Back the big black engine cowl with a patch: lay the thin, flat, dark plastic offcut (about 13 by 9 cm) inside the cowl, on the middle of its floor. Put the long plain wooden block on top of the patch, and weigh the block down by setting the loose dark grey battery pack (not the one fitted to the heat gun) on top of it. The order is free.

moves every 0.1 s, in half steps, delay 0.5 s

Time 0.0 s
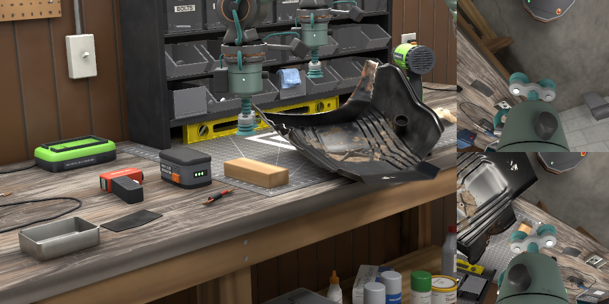C514 R541549621501600500488500401040e563460559 L502556528500600500488500401040e543468471

hold
R488504495500502500500
R469510489500504500500
R444518480500506500500
R426526474500510502500
R413530469500514502500
R405532466500516502500
R401532466500516504500
R401534466500518504500
R399534465500518504500
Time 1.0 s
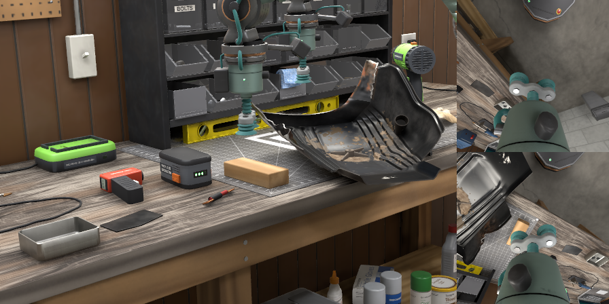C514 R532552618501600500485500401040e561461559 L502556528500600500488500401040e543468471

R399534465500518504500
R399534465500520504500
R399534465500520504500
R401536466500520504500
R403540466500520504500
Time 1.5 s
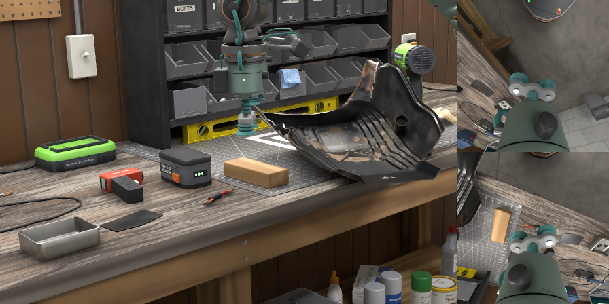C514 R507561610500600500470500405040e553468563 L502556528500600500488500401040e543468471

R407548468500518504500
R409556469500518504500
R416562473500516504500
R424570476500516504500
R436572479500514502500
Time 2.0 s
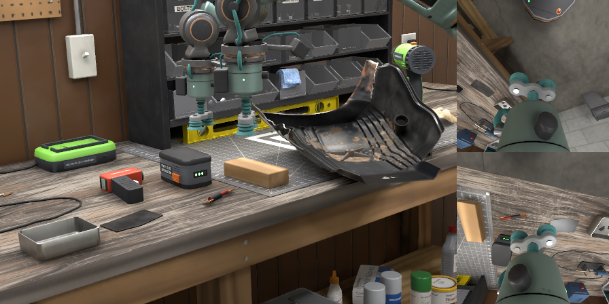C514 R480570601498600500454499411040e543480570 L502556528500600500488500401040e543468471

R449570485500512502500
R463560488500508504500
R473548491
R484530494502502502500
R494512499
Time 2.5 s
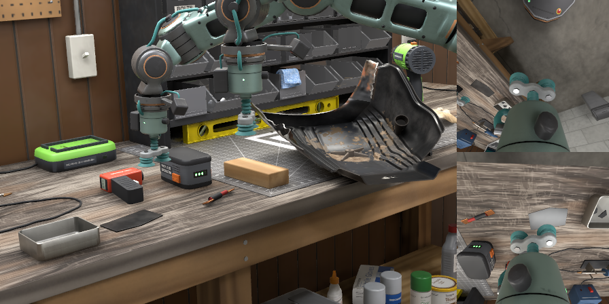C514 R457586593497600500441498420040e533502578 L502556528500600500488500401040e543468471

hold
hold
R500504498
R500524496498500498500
R502546496
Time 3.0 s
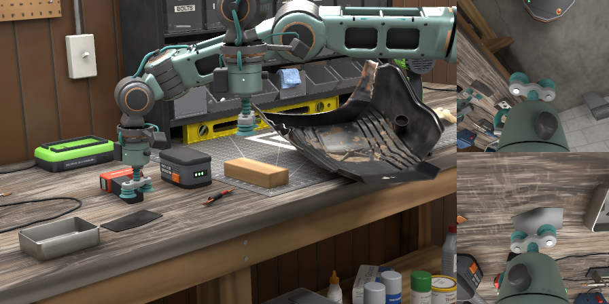C514 R450599591496600501437498423040e529523582 L502556528500600500488500401040e543468471

R502556498500502498500e502558504
R500552498500502498460
R500542498
R500528500
R500514500
hold
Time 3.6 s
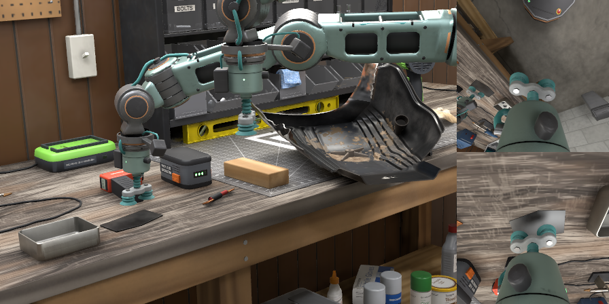C514 R450604590497600500436498423040e528528582 L502556528500600500488500401040e543468471

hold
hold
hold
hold
R500484502
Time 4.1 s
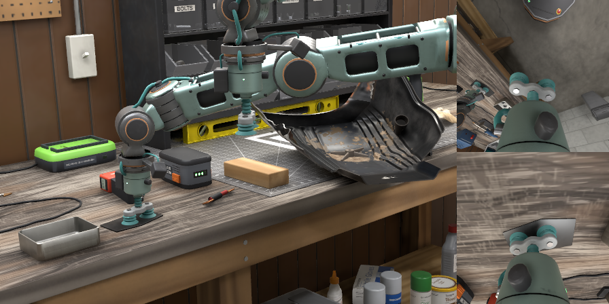C514 R450613590498600500436499423000e529540583 L502555528500600500488500401040e543468471

R500460500
R500432500
R506416501
R513402507500510500500
R525400513502522500500
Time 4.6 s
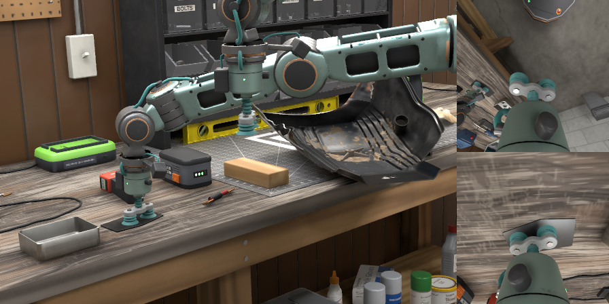C514 R450613590498600500436499423000e529540583 L502556528500600500488500401040e543468471

R540408526502532500500
R554420538502538500500
R569442549502540500500
R579462556502542500500
R584478561502544500500
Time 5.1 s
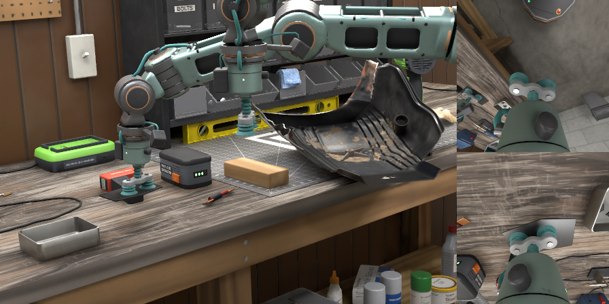C514 R451595591497600500434498425000e529520581 L502556528500600500488500401040e543468471

R588490563502548500500e532440497
R588498563502548500500
R586500563502548500500
R586500563502550502500
R586500563502552502500
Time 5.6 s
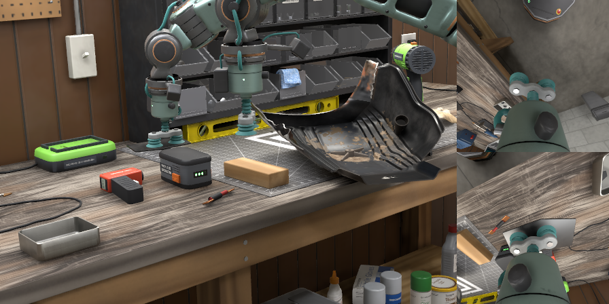C514 R466577601496600503413498451000e538490578 L502556528500600500488500401040e543469471

R588500563504552502500
R588500563504552502500
R588500563502552504500
R586500563502552504500
R586500563502552504500e531480531
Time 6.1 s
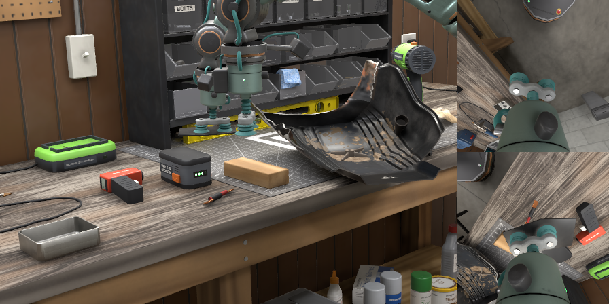C514 R490575617497600506400497494000e546477581 L502556528500600500488500401040e543468471

R586500563502550502500
R586500563502550504500
R586500563502548504500
R588500563502548504500
R588502563504546504500
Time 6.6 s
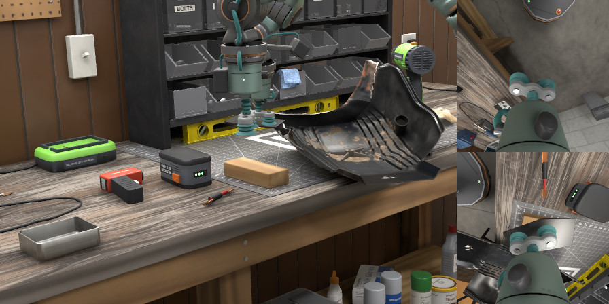C514 R514575634497600509409493542000e556468589 L502556528500600500488500401040e543468471

R588504561502544504500
R586506561502544504500
R584510561502540504500
R580516559502536504500e532508545
R571520552502532504500
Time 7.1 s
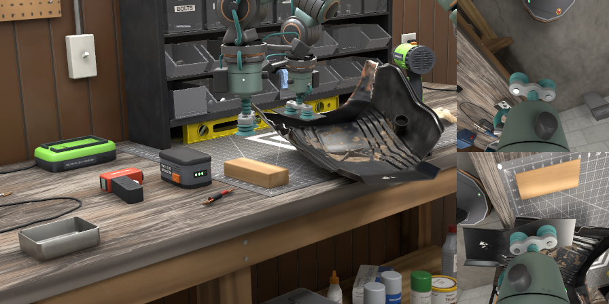C514 R537575651497599512438489578000e566464600 L502556528500600500488500401040e543468471

R558522544502526502500
R545522533502516502500
R534520524502508500500
R517512512
hold
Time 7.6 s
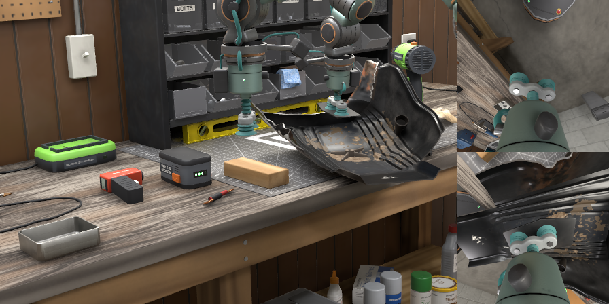C514 R560578666498599513472487595000e577463613 L502556528500600500488500401040e543468471

R500500500500500500500
hold
R500504500
R502522502
R502544504500502500500
